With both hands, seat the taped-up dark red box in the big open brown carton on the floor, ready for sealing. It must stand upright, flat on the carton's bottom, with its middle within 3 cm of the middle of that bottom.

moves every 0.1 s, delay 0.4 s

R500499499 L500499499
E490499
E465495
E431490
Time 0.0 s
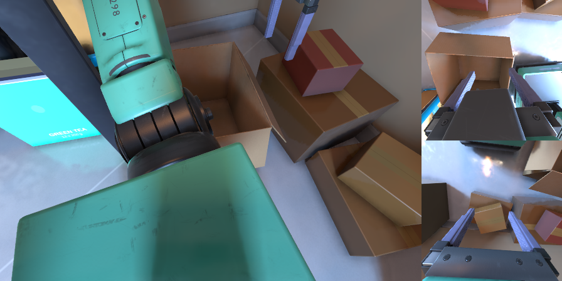C560 R601563281500600500463500593080e572517214 L541570354500600500537500407080e470521334 E569560

E402486
E388484
E394484
E419488
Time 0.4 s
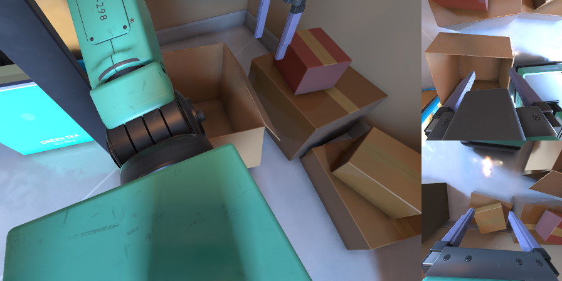C559 R597563289500600500456500590080e573517220 L532570356500600500544500410080e462521331 E564559

hold
hold
hold
hold
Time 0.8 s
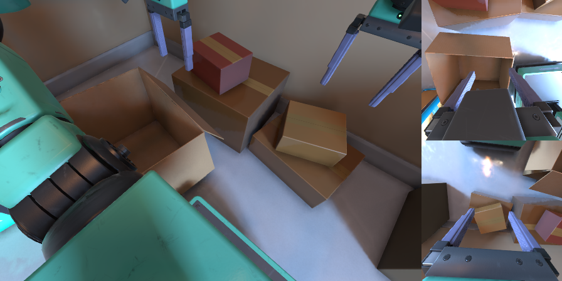C556 R563564324500600500421500561080e572518251 L474572355500600500579500439080e423522302 E538555

hold
hold
hold
R500501499 L500500499
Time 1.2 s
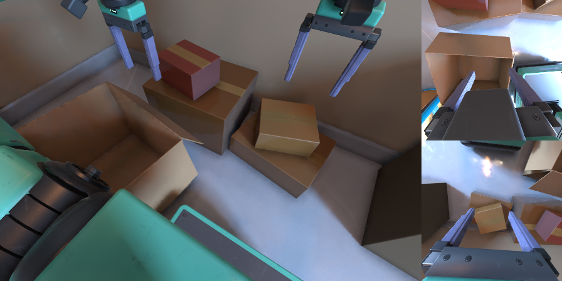C555 R552565330500600500415500552080e570518259 L461572351500600500585500448080e416523293 E532554

R500506499e500507500 L500505499e500507500
R500513499e499515500 L500513499e500515500
R500520499e500521500 L500521499e500521500
R500525499e502523500 L500525499e499523501
R500524499e502522500 L500523500e499522501
R500521499e500521501 L500520500e500520500
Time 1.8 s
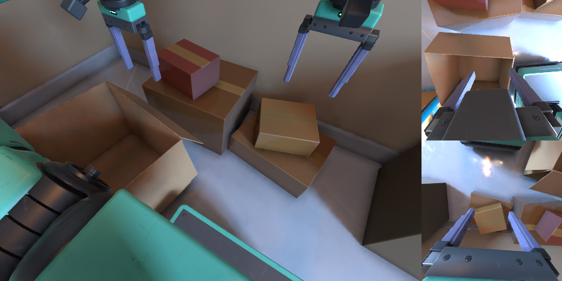C555 R552565330500600500415500552080e570517259 L461572351500600500585500448080e416522293 E532554

R500519499e499521501 L500519499e500520500
R500519500e499521501 L500519499e500520500
R500517500e499520501 L500517499e501519500
R500511499e497518500 L500511499e502516500
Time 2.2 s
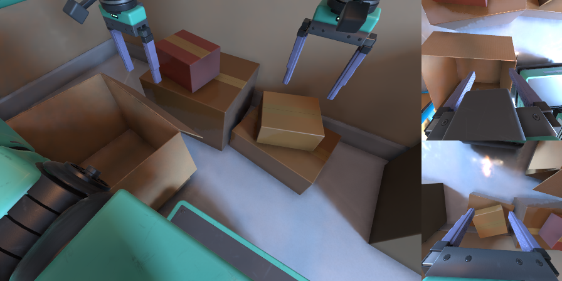C555 R552567330500600500415500552080e571518259 L461574351500600500585500448080e416522293 E532554

R500504499
hold
hold
hold
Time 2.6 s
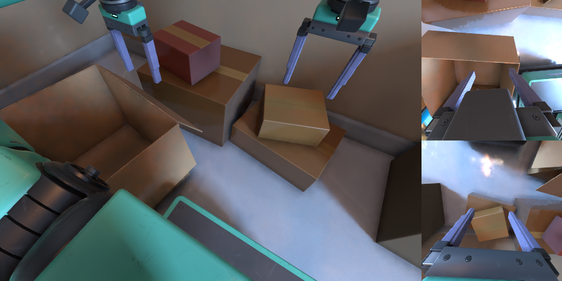C555 R552566330500600500415500552080e570518259 L461573351500600500585500448080e416522293 E532554

hold
R495507498502499503460 L499501501500496500480
R489515496503498507460 L497504502500492500500
R483523494504497512460 L495506503500489500500
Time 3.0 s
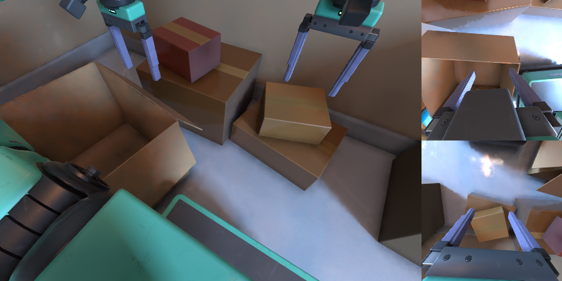C555 R552565330500600500415500552080e570518259 L461572351500600500585500448080e416523293 E532554

R478529492506497515460 L494507504501486500500
R476532491507497516460e529512486 L494507505501484500500
R475532491506496516500 L494507505500483500500
R475531491506496516500 L494508505500483500500
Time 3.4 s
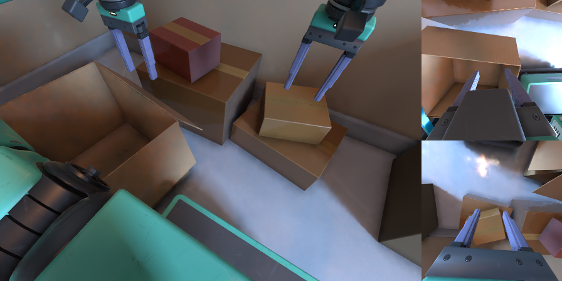C555 R549570329493600503414493550041e574519257 L460573352500600500589500455060e416523293 E532554

R476531492507496517500 L493508505500484501500
R476531491507496517500 L493507505501484501500
R476531491506496516500 L493508505501483500500
R476530491506496516500e514525493 L493508505500483500500
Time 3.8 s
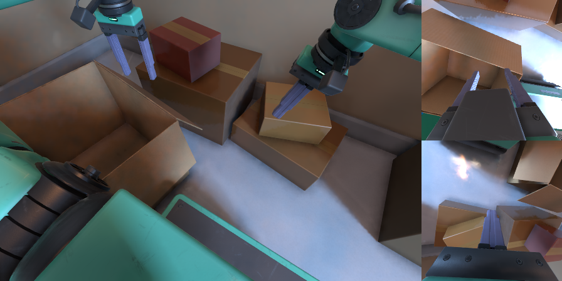C555 R538583326470595510416469544000e586524252 L457577354501600500598499478060e416523293 E532554

R476531491506497516500 L494508506500484500500
R476531491507497517500 L494508505500484500500
R477531491507496517500 L493508505501483500500
R477530491507496516500 L493507505501483500500
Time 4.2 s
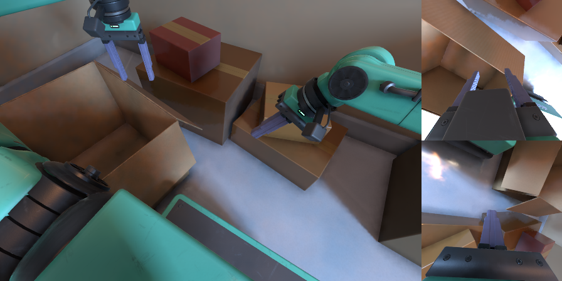C555 R528597322447583516424445535000e595535248 L454581357500600500600500503060e416523293 E532554

R477530491506496516500 L494507505500484500500e504496502
R477529491506496516500 L493508505500484500500
R478529490507497516500 L494508505500484500500
R478529490507497516500 L494507505500484500500
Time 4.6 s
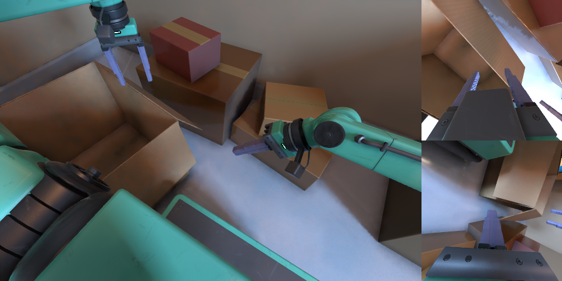C555 R517611318428566520439425525000e599549246 L451585359500600500596500529060e416523293 E532554

R478529491507497515500 L493508505501483501500
R476528492506497514500 L493509505501483501500
R473526494505497512500e471538499 L494510505500485500500
R464523500503498507500e468526509 L495513504500487500500
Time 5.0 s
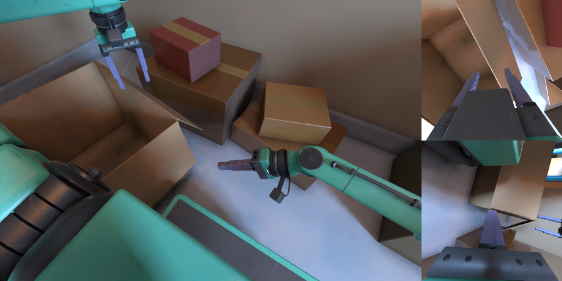C555 R507624314413545521457411514000e598569243 L448589362500600500586500551060e417522294 E532554

R457519506e467517516 L496518503501489500500
R458516508e468511517 L497526502501493500500
R463514507e470508515 L499531501
R473510506e477505510 L500526500
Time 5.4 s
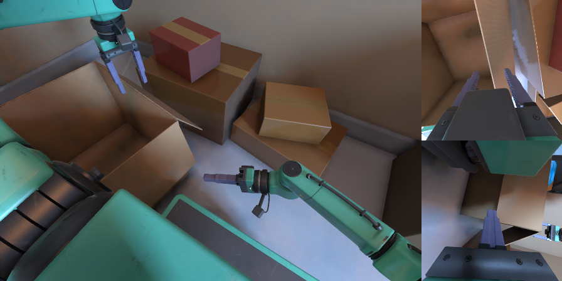C555 R495637311405525519475403505000e587589241 L445593364500600500571500570060e418522296 E532554

R483506504e485503506 L500517499
R492502502e493501503 L501507499
Re498500501
L500499500
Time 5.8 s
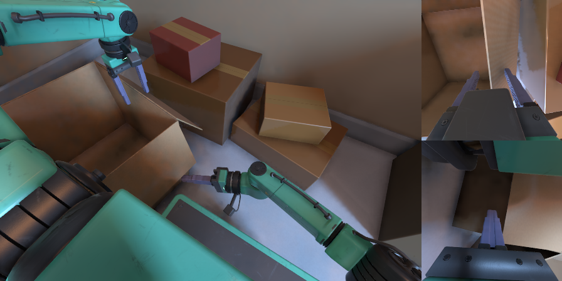C555 R478643314405524518477403505000e573595247 L444605365500600500564500576060e418525298 E532554

hold
L500499500500500500460
R501496500 L500498499500500500460
R500493500 L500499499500500500460
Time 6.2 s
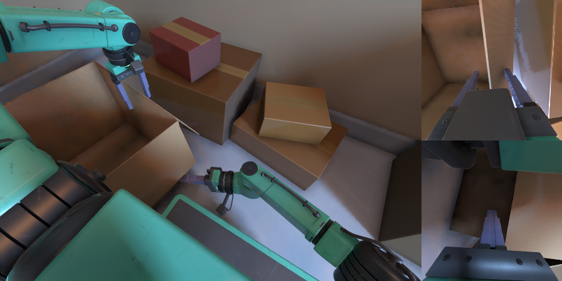C555 R475645315405524519476403505000e569596249 L444609365500600500565500576060e418527299 E532554

R500491500 L500499500500500500460
R500490500 L500499499500500500480
R500490500
R501490500500500501500 L499499500
R502491499 L497499502
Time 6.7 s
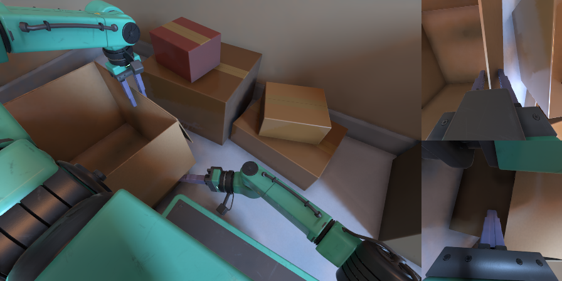C555 R475643315405525519476403505000e570595249 L444608365500600500565500576020e418527299 E532554

R502491500501500502500 L494499505
R502491500501500502500 L491500508
R503490499501500502500e506497500 L490501510
R505486498501500502500 L490501510
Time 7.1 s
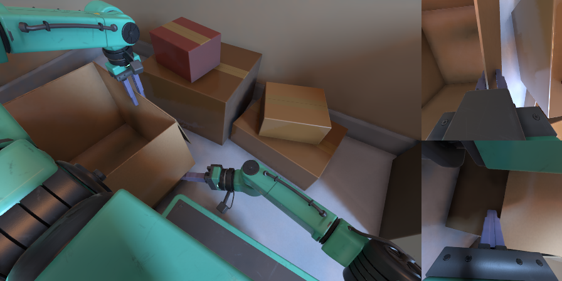C555 R475640315405524519476403505000e572594249 L444608365501600500565499576018e418527298 E532554

R506484497501500503500 L490501510
R507481496501500503500 L491501509
R509479494501499503500 L492501507
R511477491501499503500
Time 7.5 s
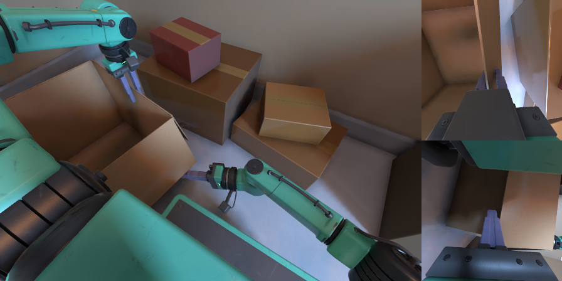C555 R476636315404522520479402504000e574593248 L441608369501600500565499576018e418530300 E532554

R512476489500500504500
R511474489500500504500
R510475491501500503500e516490492
R508477493501499502500
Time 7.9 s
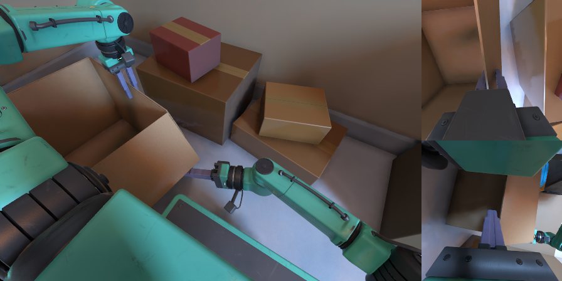C555 R479630313404518520482402503000e580591246 L438608373501600500565499576018e419532302 E532554

R506480494501499502500
R504484496500500502500 L500499499
R502489498500500502500
R501494499
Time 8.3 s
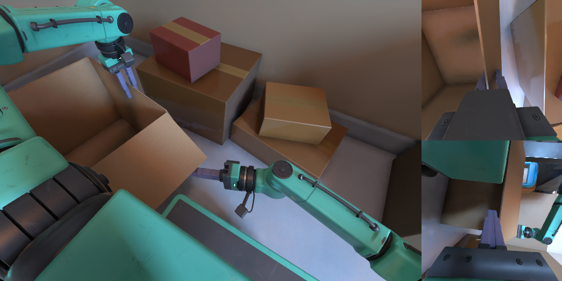C555 R485618309403513520487401502000e588588241 L437608373501600501565499576018e419532302 E532554

hold
hold
hold
R504499495 L505499496499501501500
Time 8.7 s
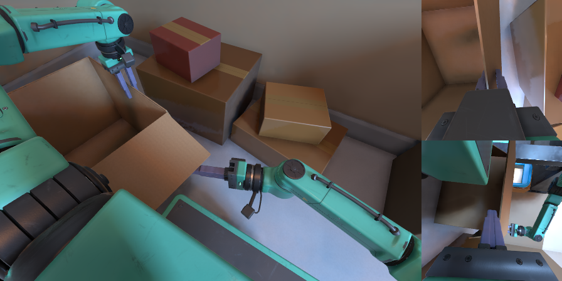C555 R487612307403511520489401502000e591586240 L437609374500600501565499576018e419532303 E532554

R509499490 L512499492499502501500
R516499487 L520499488499503501500
R523500485 L525499485499503501500e503492499
R533503486 L531499481499504500500e504490499
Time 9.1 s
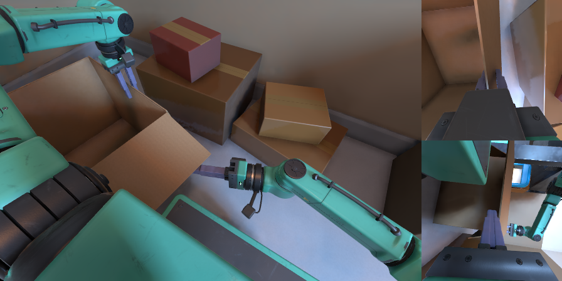C555 R487611307403510520490401502000e591586239 L437609373500600501565499576018e419532302 E532554

R542505490 L536499478499505500500
R549506497 L538499477499506500500
R551506505 L538499478498506500500
R546503514 L533499481498505500500
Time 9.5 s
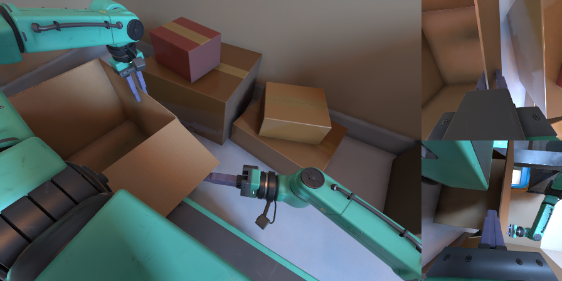C555 R496611301403511520490401502000e595585233 L447609369500600501568499573018e419530302 E532554

R538500520 L526499484498504500500
R530499520 L519499488498503500500
R524499517 L513499491498502500500
R514500510 L506499494
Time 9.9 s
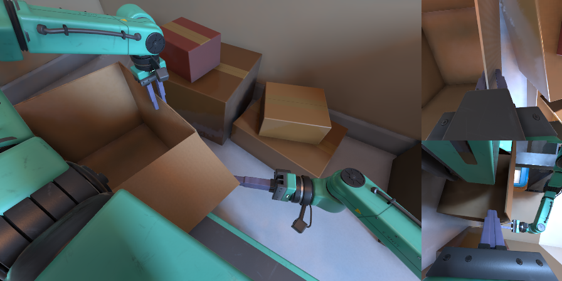C555 R517614301403511520490401502000e599584223 L464609360500600502574499568018e421526302 E532554

L501499497497501500500
hold
L499499499497500500500
hold
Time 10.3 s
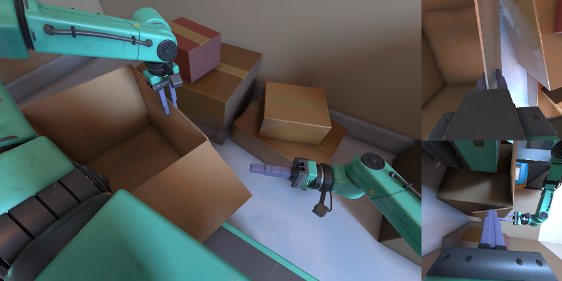C555 R529614309402510520490401502000e598584228 L471609356500600502576499565018e423524303 E532554

R500499500 L499499498
hold
hold
hold
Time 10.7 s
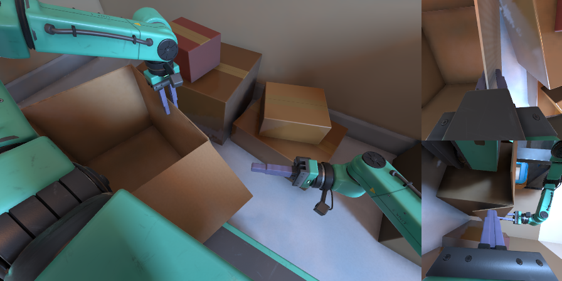C555 R529614309402510520490401502000e598584228 L471608356500600501576499565018e423524303 E532554

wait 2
L500499498
R500499500 L502499497498501501500
L505499496
L505499496498501501500
L504499496
L504499495498501501500
L505499495498501501500
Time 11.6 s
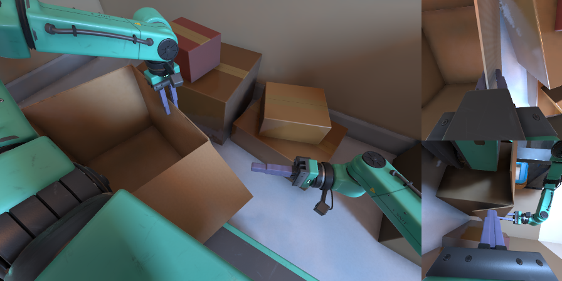C555 R529614309403510520490401502000e598584228 L472609355500600501576499565018e424524303 E532554

L505499496
L504499496498501501500
L504499496
L504499496
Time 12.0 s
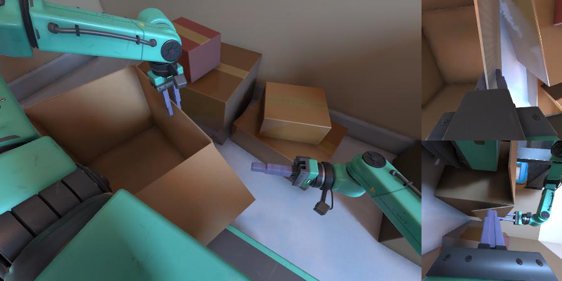C555 R529614310403510520490401502000e598584228 L474609354501600501577499564018e424524304 E532554

L505499496498501501500
L505499496
L504499495
L504499495498500501500
